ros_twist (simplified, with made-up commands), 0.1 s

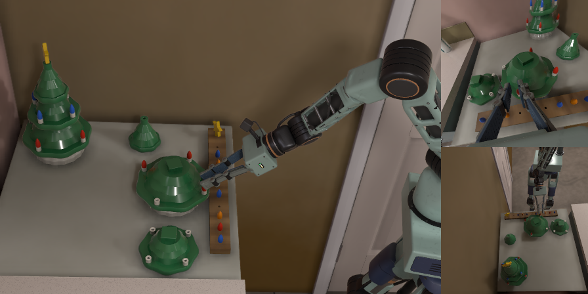R 602 24 117, 77 18 -61, 23 -97 0, 19. Camera 434 1155 1269, 9 -73 -67, -98 -18 6

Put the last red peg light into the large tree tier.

twist: {linear: {x: -0.094, y: 0.123, z: -0.025}, angular: {x: -0.09, y: 0.24, z: 0.39}}
gripper: {position: 0.019}
